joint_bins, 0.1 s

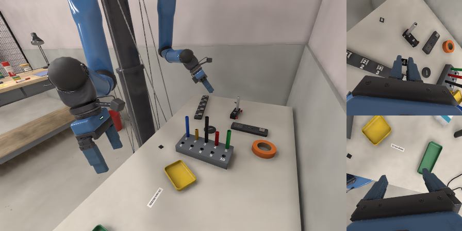R joints 28 10 106 8 -104 106, 489 -401 190, 24 2 -97, 73 -66 17, 94. L joints -18 -30 128 -26 -71 -109, 358 221 140, 53 26 -80, 69 -68 24, 17. Torso joints 803. Base. Camera 853 -452 486, -67 53 -52, 66 75 -9

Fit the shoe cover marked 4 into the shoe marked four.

128 128 128 128 128 128 255 116 125 125 128 126 127 0 128 128 128 128
